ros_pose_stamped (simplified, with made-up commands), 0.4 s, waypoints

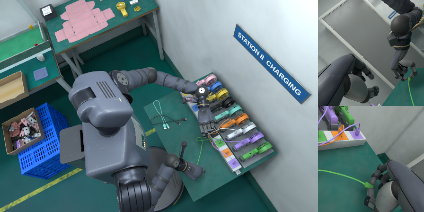R 328 -125 42, 13 11 -98, 75 -66 3, 1, tips 17 35 106, 19 58 108, 6 45 63, -10 42 57, -22 41 51. L 414 4 190, -5 -68 -74, 29 70 -66, 8, tips 15 -30 125, 15 -63 126, 7 -44 74, -10 -41 66, -22 -39 60. Base. Camera 234 -307 1224, -1 47 -88, 96 -25 -14
right_pose: {position: {x: 0.3285, y: -0.1247, z: 0.0419}, orientation: {x: -0.908, y: -0.409, z: -0.084, w: 0.023}}
right_gripper: {position: 0.0009}
right_thumb: {thumb_x: 0.0172, thumb_y: 0.0353, thumb_z: 0.1062}
right_index: {index_x: 0.0194, index_y: 0.0578, index_z: 0.1080}
right_middle: {middle_x: 0.0064, middle_y: 0.0446, middle_z: 0.0631}
right_ring: {ring_x: -0.0101, ring_y: 0.0417, ring_z: 0.0566}
right_little: {little_x: -0.0217, little_y: 0.0413, little_z: 0.0515}
left_pose: {position: {x: 0.4143, y: 0.0044, z: 0.1899}, orientation: {x: 0.145, y: 0.920, z: -0.362, w: 0.031}}
left_gripper: {position: 0.0083}
left_thumb: {thumb_x: 0.0150, thumb_y: -0.0302, thumb_z: 0.1246}
left_index: {index_x: 0.0151, index_y: -0.0633, index_z: 0.1258}
left_middle: {middle_x: 0.0067, middle_y: -0.0437, middle_z: 0.0738}
left_ring: {ring_x: -0.0100, ring_y: -0.0405, ring_z: 0.0655}
left_little: {little_x: -0.0217, little_y: -0.0387, little_z: 0.0597}
base: {forward: 0.0000, left: 0.0000, turn_left: 0.000}

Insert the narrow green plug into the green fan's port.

right_pose: {position: {x: 0.3509, y: -0.1005, z: 0.0633}, orientation: {x: -0.866, y: -0.452, z: -0.203, w: 0.060}}
right_gripper: {position: 0.0000}
right_thumb: {thumb_x: 0.0188, thumb_y: 0.0510, thumb_z: 0.0971}
right_index: {index_x: 0.0213, index_y: 0.0429, index_z: 0.0986}
right_middle: {middle_x: 0.0064, middle_y: 0.0446, middle_z: 0.0635}
right_ring: {ring_x: -0.0101, ring_y: 0.0424, ring_z: 0.0560}
right_little: {little_x: -0.0210, little_y: 0.0406, little_z: 0.0520}
left_pose: {position: {x: 0.4081, y: -0.0063, z: 0.1713}, orientation: {x: 0.203, y: 0.898, z: -0.382, w: 0.085}}
left_gripper: {position: 0.0082}
left_thumb: {thumb_x: 0.0150, thumb_y: -0.0294, thumb_z: 0.1243}
left_index: {index_x: 0.0150, index_y: -0.0632, index_z: 0.1258}
left_middle: {middle_x: 0.0066, middle_y: -0.0437, middle_z: 0.0739}
left_ring: {ring_x: -0.0100, ring_y: -0.0407, ring_z: 0.0649}
left_little: {little_x: -0.0209, little_y: -0.0394, little_z: 0.0589}
